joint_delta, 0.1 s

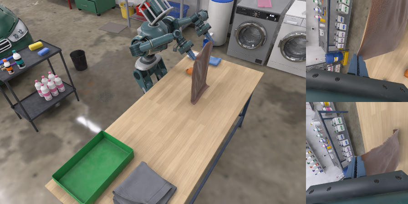R joints 132 49 -105 110 -101 73 -27, 534 -204 439, 74 0 -67, -67 0 -74, 4. L joints 112 23 -77 98 67 -95 -19, 535 54 461, 74 0 -68, -68 0 -74, 3. Torso joints 413. Base. Camera 1149 -1467 1350, -45 56 -69, 80 59 -4

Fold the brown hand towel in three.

R503508502519522518504497 L504505497518530490516498 B500500500
